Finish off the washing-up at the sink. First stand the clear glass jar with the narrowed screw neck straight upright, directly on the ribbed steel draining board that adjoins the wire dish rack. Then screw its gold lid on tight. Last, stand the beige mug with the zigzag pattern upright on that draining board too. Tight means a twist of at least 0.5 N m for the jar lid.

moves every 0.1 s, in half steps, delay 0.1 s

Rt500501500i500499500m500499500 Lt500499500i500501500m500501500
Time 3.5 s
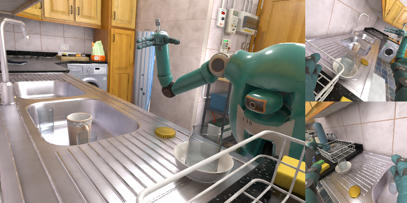C516 R505497446492517402401513510126t500425646i512574647m488574647e530556522 L574515330417519553544465582126t500575645i512426647m488426647e674555316

R501502498502500501500t500509500i500491500m500491500 L495502509496502500500t500491500i500509500m500509500
R500506496506498506500t500512500i500488500m500488500 L486504520491508499500t500488500i500512500m500512500
R502512489512496511500t500511499i500489499m500489499 L473504542480516498500t500489500i500511500m500511500
R505520482518496517500t500508499i500491499m500491499 L458508566470524496500t500495500i500499500m500499500
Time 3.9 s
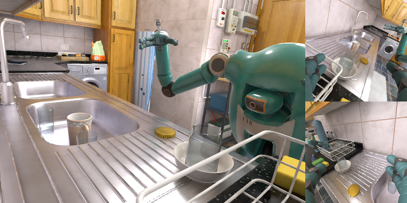C516 R506498446493520402401510509110t500435646i512563647m488563647e530556522 L572516333420522555548469582111t500565646i512436647m488436647e672555315

R508528474526492522500t500506500i500496500m500496500 L448512583463530497500t500496501i500504501m500504501
R509534468534490529500t500498501i500498501m500498501 L447514592456534496500t500502500i500504500m500504500
R510540467538488531500t500506502i500491501m500491501 L450516596451536497500t500499499i500503499m500503499
R512544463540484530500t500502500i500498500m500498500 L454520596445538499500t500498499i500502499m500502499
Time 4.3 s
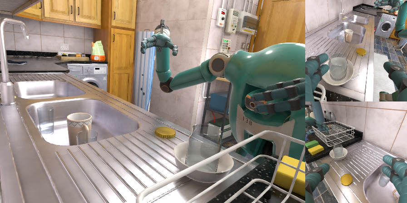C516 R507505440493539408401490503100t500440646i512557647m488557647e527550524 L561519352434542563566491575104t500562646i512441647m488441647e657547309

R511546460542482527500i500499500m500499500 L461524595441540498500t500492501i500504501m500504501
R511546460541482526500t500510500i500494500m500494500 L467528589436542500500t500483501i500513501m500513501
R511550460540480523500t500500499i500502499m500502499 L473532579432544502500t500499500i500503500m500503500
R512552459541478521500 L483534566429542503500t500506499i500496499m500496499
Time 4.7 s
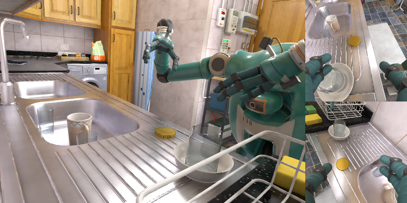C516 R510516432495564423405472483086t500448646i512551647m488551647e521536525 L553526372453570554585521548085t500550647i512448648m488448648e633534307

R511550460540478518500 L488536549434538503500
R510548462537478516500 L491534532438534504500
R509548464534478513500i500501500m500501500e476412473 L493534521440530505500
R509546468529478510500e470454453 L493530512442528504500
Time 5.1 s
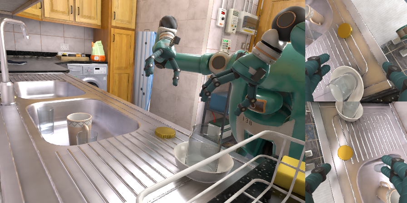C516 R512528424496583445414469459094t500444645i512555646m488555646e515516523 L551534381462589525592538508100t500559646i512442647m488442647e614521313

R508544470528480507500e458494432 L494528503447526504500e461450524
R510548467531480506500e455510414 L491526495442526504500e468432519
R511554460534478506500e455518398 L491526483434528506500e473410524
R512560459536480505500e460528389 L490522473427528507500e475400532
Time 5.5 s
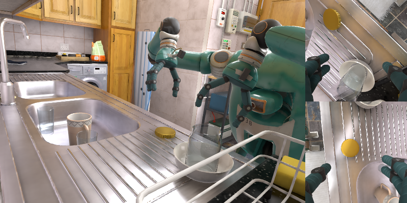C516 R514538417498594465424476440095t500443645i512556646m488556646e507511509 L549540380460592493589536472100t500559646i512442647m488442647e605509318

R513562461537482503500e469518393 L489516464424528507500e476402542
R511556465534486501500e481502408 L487508458425526506500e477404549
R510550471528490500500e489494427 L488502456428522505500e477408556
R507536476521494500500e494490446 L490496462441516506500e483418557
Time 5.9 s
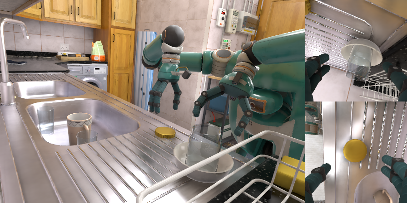C516 R516551410500600491433493426095t500443645i512556646m488556646e500515487 L546543371450573454578515440100t500559646i512442647m488442647e599488327

R505524487514496499500e497492466 L495498472459512504500e489440547
R502512492507498500500e498494483 L498498483476506502500e494464531
Le496486514
hold
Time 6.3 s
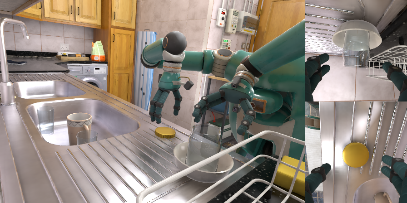C516 R517556407500600500435500424095t500443645i512556646m488556646e499513478 L545542365444557440573500432100t500559646i512442647m488442647e596474337

hold
L500502500
hold
R500502500t500504500i500495500m500495500 L498502499t500495500i500504500m500504500
R500508500t500507501i500495501m500495501 L496506495i500503500m500503500
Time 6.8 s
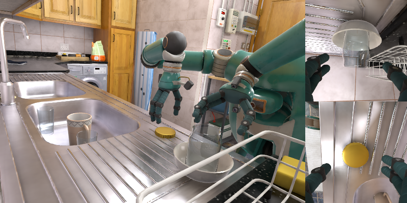C516 R517556407500600500435500424095t500444645i512556646m488556646e499513478 L545542365445557440573500432100t500559646i512442647m488442647e596474337

R502518501t500503500i500496500m500496500 L490514490t500488501i500509501m500509501
R503534499t500505500i500495500m500495500 L481526477t500499500i500502500m500502500
R503548499t500512500i500490500m500490500 L474536469t500493500i500508500m500508500
R503550499t500499500i500499500m500499500 L472538465t500503499i500499499m500499499
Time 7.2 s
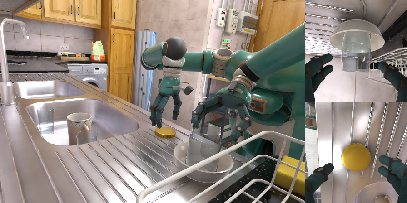C516 R518561407500600500435500424082t500450646i512549646m488549646e499515478 L541546362445557440574500432086t500551646i512448647m488448647e596476336

R501542498t500498500i500497500m500497500 L469534466t500499500i500504500m500504500
R500532500t500499500i500495500m500495500 L476526473t500501500i500503500m500503500
R500524500t500503500i500495500m500495500 L485516482t500496500i500505500m500505500
R500512500t500504500i500495500m500495500 L493508492i500505500m500505500
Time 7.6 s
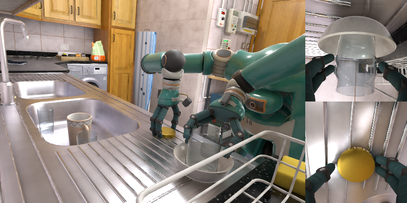C516 R518570407500600500435500424074t500452646i512543647m488543647e500519479 L536553355445557440574500432081t500551646i512452647m488452647e596481333

Rt500504500i500495500m500495500 Lt500496500i500505500m500505500
Rt500504500 L500500500t500497500i500505500m500505500
Rt500505500i500495500m500495500 Lt500497500i500505500m500505500
Ri500495500m500495500 Lt500497500i500501500m500501500
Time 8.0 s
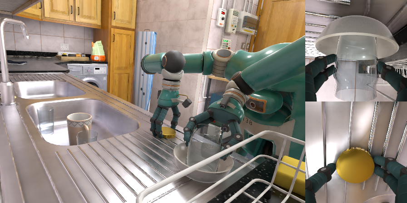C516 R518570407500600500435499424069t500454646i512541646m488541646e500520479 L535553355445557440574500432072t500546646i512457647m488457647e596482332

Rt500501500m500495500 Lt500497500i500499500m500499500
Ri500499500m500499500 Lt500496500i500505500m500505500
Rt500509500i500494500m500494500 Lt500487499i500513499m500513499
Rt500519498i500487499m500487499 Lt500478496i500520497m500520497
Rt500526495i500481497m500482497 Lt500478496i500519497m500519497
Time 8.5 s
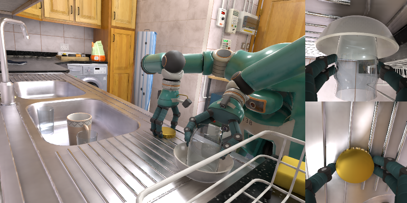C516 R518570407500600500435499424066t500455646i512539646m488539646e500520479 L535553355445557440574500432067t500544646i512459647m488459647e596482332

Rt500524496m500482497 Lt500475496i500521497m500520497
Rt500525496i500480497m500480497
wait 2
R502496501 L500496500
R501482503 L500488500
R497456501500498500500 L500476500
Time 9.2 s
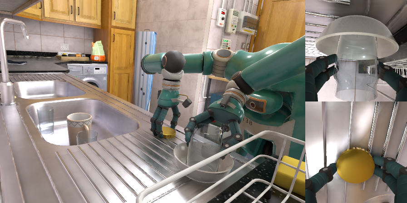C516 R518570407500600500435500424064t500457645i512538646m488538646e500520479 L535553355445558440574500432066t500543646i512460646m488460647e596482332

R494434503500496500500 L500466500
R482420511500490500500e499444506 L499458502
R467414518500484500500e500432523 L499452502
R450420527500476500500e504446530 L500456500
